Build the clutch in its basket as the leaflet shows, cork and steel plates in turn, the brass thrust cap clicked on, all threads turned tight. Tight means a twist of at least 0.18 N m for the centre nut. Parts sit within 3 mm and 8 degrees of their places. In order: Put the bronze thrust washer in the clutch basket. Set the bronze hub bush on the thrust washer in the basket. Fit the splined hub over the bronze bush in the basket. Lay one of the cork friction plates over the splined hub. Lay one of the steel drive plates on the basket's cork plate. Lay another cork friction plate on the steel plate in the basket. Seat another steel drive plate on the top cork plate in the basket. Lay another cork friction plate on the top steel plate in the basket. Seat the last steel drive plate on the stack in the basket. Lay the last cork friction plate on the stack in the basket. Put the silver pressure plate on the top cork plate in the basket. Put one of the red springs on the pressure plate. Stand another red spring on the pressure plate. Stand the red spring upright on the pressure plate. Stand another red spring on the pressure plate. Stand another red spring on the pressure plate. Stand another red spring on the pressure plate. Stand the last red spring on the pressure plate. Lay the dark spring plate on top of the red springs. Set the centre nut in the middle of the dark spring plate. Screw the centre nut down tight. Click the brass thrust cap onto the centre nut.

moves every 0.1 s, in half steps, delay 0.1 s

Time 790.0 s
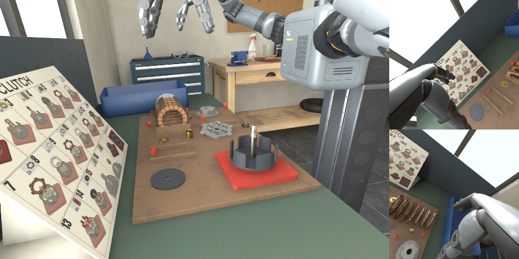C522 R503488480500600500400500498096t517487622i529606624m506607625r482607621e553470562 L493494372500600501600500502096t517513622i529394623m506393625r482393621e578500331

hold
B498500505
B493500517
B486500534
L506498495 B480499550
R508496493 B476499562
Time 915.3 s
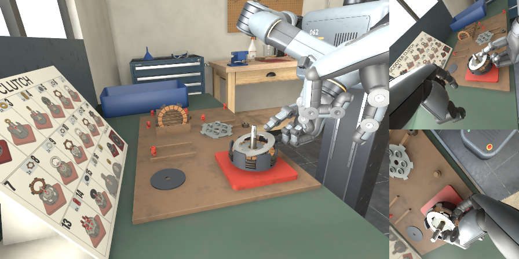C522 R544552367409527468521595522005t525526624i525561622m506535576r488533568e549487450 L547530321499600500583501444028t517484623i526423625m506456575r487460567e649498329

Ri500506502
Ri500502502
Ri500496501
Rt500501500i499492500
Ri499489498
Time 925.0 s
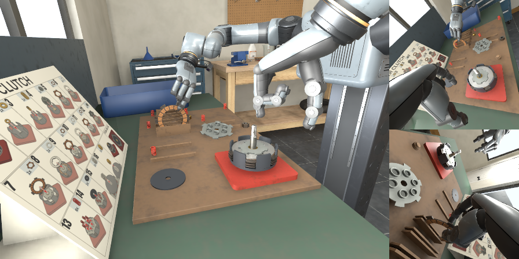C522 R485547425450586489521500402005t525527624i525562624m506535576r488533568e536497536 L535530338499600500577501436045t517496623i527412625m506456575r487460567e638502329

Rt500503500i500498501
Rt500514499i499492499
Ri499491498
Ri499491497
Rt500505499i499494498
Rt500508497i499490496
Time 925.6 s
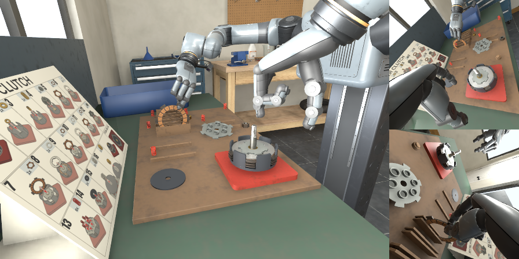C522 R485547425450586489521499402000t525538624i524555624m506535576r488533568e536497536 L535530338499600500577501436045t517496623i527412625m506456575r487460567e638502329

Rt501511496i499489496
Rt501514495i499488495
Rt501516494
Rt502518493i499487494
Rt502520491
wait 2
R513478502
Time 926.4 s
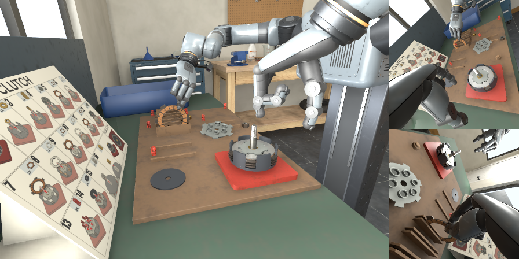C522 R485547425450586489521499402000t525540623i524555624m506535576r488533568e536497536 L535530338499600500577501436045t517496623i527412625m506456575r487460567e638502329

R524456505
R534436505500500503500
R543430503502498504500
R551434489509494512500
R557448471518488519500
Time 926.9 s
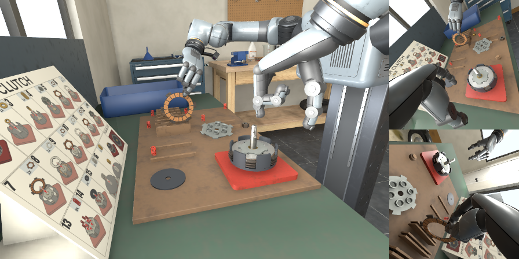C522 R492535426449585489521500402000t525540623i524555624m506535576r488533568e538492540 L535530338499600500577501436045t517496623i527412625m506456575r487460567e638502329

R564470446527482531500 L500500500
R567490428534476541500
R573502417540470546500
R579504412546468548500e465480368
R582508409549466548500e479466349
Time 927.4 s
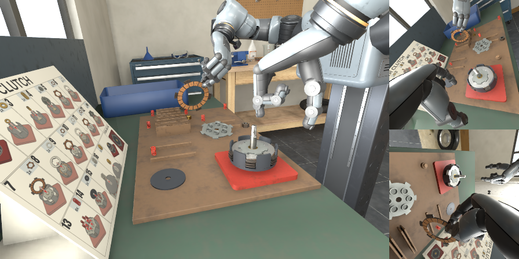C522 R508528412426567497534533412000t525541623i524555624m506535576r488533568e531489523 L535530338499600500577501436045t517496623i527412625m506456575r487460567e638502329

R582512409552464544500
R581518411555464540500
R578524414555466537500
R577528415556466532500
R575530418557466528500
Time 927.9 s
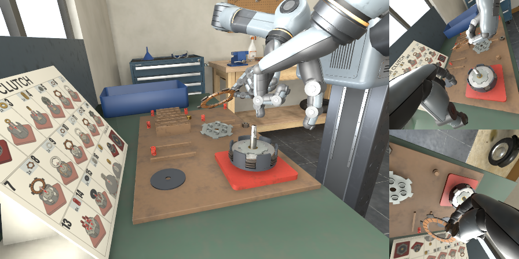C522 R529531388406534494533582453000t525541623i524555624m506535576r488533568e532481481 L535530338499600500577501436045t517496623i527412625m506456575r487460567e638502329

R567528425552470524500
R557528438544474518500
R539542459530482513500
R523554477517488508500
R510556490508494503500
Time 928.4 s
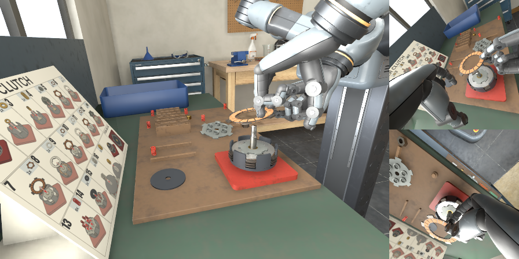C522 R545539370403518482519598500000t525541623i524555624m506535576r488533568e549481451 L536530338499600500577501436045t517496623i527412625m506456575r487460567e638502329

R501546498e508514489
R500526500e502506497
hold
hold
hold
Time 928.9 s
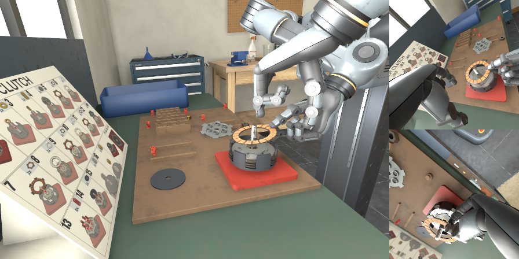C522 R546549368404518480517598504000t525541623i524555624m506535576r488533568e552486448 L535530338499600500577501436045t517496623i527412625m506456575r487460567e638502329

R498508503504496498500
R498516503505494496500
R499520502504496498500
R499518502
R502512501
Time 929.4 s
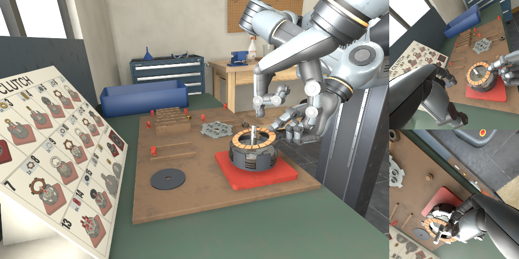C522 R546552368405520478519598507000t525541623i524555624m506535576r488533568e552487448 L535530338499600500577501436045t517496623i527412625m506456575r487460567e638502329

R502504501
hold
hold
Rt501487499i501506500
Rt503489498
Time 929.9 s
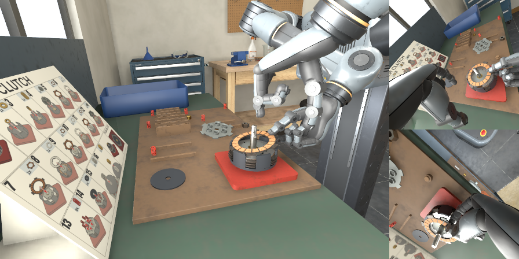C522 R546553369405520477519598507000t525541623i524555624m506535576r488533568e552487448 L535530338499600500577501436045t517496623i527412625m506456575r487460567e638502329

Rt504489498
Rt500491500i500506500
Rt498498501i501506499
Rt497501502
Ri500502500
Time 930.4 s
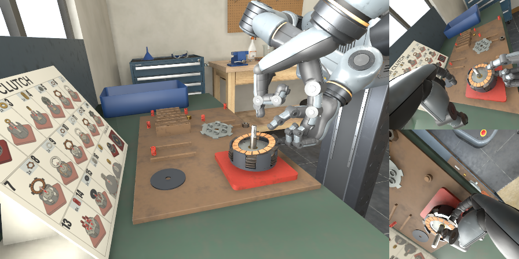C522 R546553369405520477518598507006t527527621i525564623m506535576r488533568e552487448 L535530338499600500577501436045t517496623i527412625m506456575r487460567e638502329

Ri500497501
Rt500502500i500494500
Rt500501500i499494500
Ri499494500
Ri499494500
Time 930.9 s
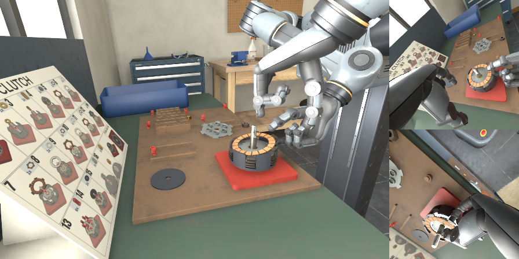C522 R546553369405520477518598507002t525530623i525562624m506535576r488533568e552487448 L535530338499600500577501436045t517496623i527412625m506456575r487460567e638502329

hold
Ri500498499
Ri500504499
R504500501i501506500
R540500507i501506500
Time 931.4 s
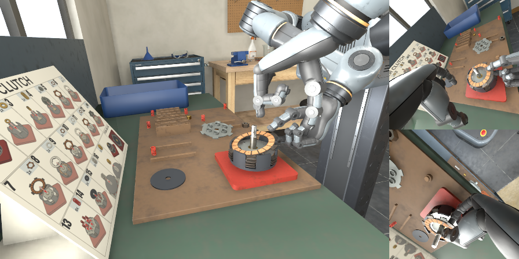C522 R546553369405520477518598507000t525530623i525558623m506535576r488533568e552487448 L535530338499600500577501436045t517496623i527412625m506456575r487460567e638502329

R578496517i501507500
R580468523500504497500i500504500
R554442528496508492500t500499501i500499501
R510456540489518484500t500498501i500495501
R469486557483530477500t500498501
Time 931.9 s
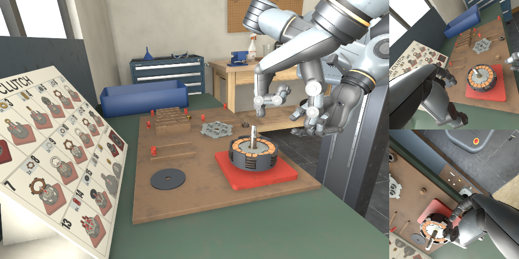C522 R561547373405522479521598506004t525530623i525566624m506535576r488533568e553485447 L536530338499600500577501436045t517496623i527412625m506456575r487460567e638502329

R443504575475540466500e426504587
R432508589472546461500t500499500e417512615
R429508597470550457500
R427510600468550456500
R427512600470550457500
